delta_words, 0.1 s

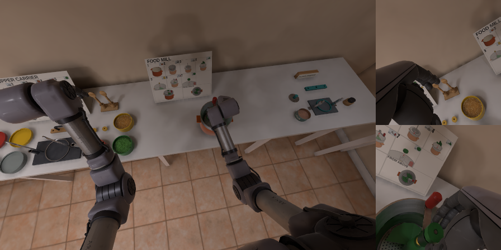R 175 737 419, 1 100 -1, 15 1 99, 33, tips 15 23 124, 23 71 125, 5 71 125, -11 40 65, -27 38 58. L -374 468 273, 0 100 0, 35 0 -94, 96, tips 15 12 123, 26 -105 124, 5 -106 125, -16 -106 122, -40 -102 103. Base. Camera 930, 0 92 40, 100 0 0

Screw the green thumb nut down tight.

R left 1 away 2 ccw 28 tipleft 1 open 1t500500500i500500500m500500500r500500501l500500501 L right 0 tipaway 0 B500500500
